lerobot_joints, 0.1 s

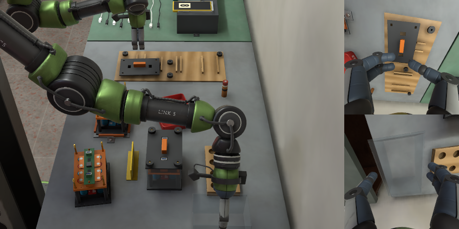R joints -4 37 48 -40 -83 -90, 682 -254 93, 0 0 -100, -13 99 0, 109, tips 0 -63 146, 12 63 146, -12 63 147. L joints 14 -17 121 -40 -99 -101, 326 356 117, 0 0 -100, -21 98 0, 25, tips 0 21 129, 12 -20 131, -12 -20 131. Torso joints 783. Base. Camera 685 -898 1004, -14 71 -69, 98 19 0
{"right_j1.pos": -3.6, "right_j2.pos": 36.7, "right_j3.pos": 47.9, "right_j4.pos": -40.3, "right_j5.pos": -83.4, "right_j6.pos": -89.6, "right_grip.pos": 86, "right_thumb_x.pos": 0.0, "right_thumb_y.pos": -63.3, "right_thumb_z.pos": 145.7, "right_index_x.pos": 11.5, "right_index_y.pos": 62.8, "right_index_z.pos": 146.5, "right_middle_x.pos": -11.5, "right_middle_y.pos": 62.6, "right_middle_z.pos": 146.5, "left_j1.pos": 14.4, "left_j2.pos": -17.0, "left_j3.pos": 120.9, "left_j4.pos": -40.4, "left_j5.pos": -99.2, "left_j6.pos": -100.8, "left_grip.pos": 20, "left_thumb_x.pos": 0.0, "left_thumb_y.pos": 21.4, "left_thumb_z.pos": 129.2, "left_index_x.pos": 11.5, "left_index_y.pos": -20.2, "left_index_z.pos": 131.1, "left_middle_x.pos": -11.5, "left_middle_y.pos": -20.3, "left_middle_z.pos": 131.0, "t1.pos": 783.3, "forward.pos": 0.0, "left.pos": 0.0, "turn_left.pos": 0.0}

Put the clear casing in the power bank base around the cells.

{"right_j1.pos": -3.6, "right_j2.pos": 37.2, "right_j3.pos": 45.0, "right_j4.pos": -40.6, "right_j5.pos": -81.5, "right_j6.pos": -87.8, "right_grip.pos": 87, "right_thumb_x.pos": 0.0, "right_thumb_y.pos": -63.5, "right_thumb_z.pos": 145.6, "right_index_x.pos": 11.5, "right_index_y.pos": 62.6, "right_index_z.pos": 146.2, "right_middle_x.pos": -11.5, "right_middle_y.pos": 63.0, "right_middle_z.pos": 146.4, "left_j1.pos": 14.4, "left_j2.pos": -17.1, "left_j3.pos": 120.9, "left_j4.pos": -40.4, "left_j5.pos": -99.2, "left_j6.pos": -100.8, "left_grip.pos": 19, "left_thumb_x.pos": 0.0, "left_thumb_y.pos": 21.5, "left_thumb_z.pos": 129.1, "left_index_x.pos": 11.5, "left_index_y.pos": -20.3, "left_index_z.pos": 131.0, "left_middle_x.pos": -11.5, "left_middle_y.pos": -20.4, "left_middle_z.pos": 131.0, "t1.pos": 783.3, "forward.pos": 0.0, "left.pos": 0.1, "turn_left.pos": 0.0}
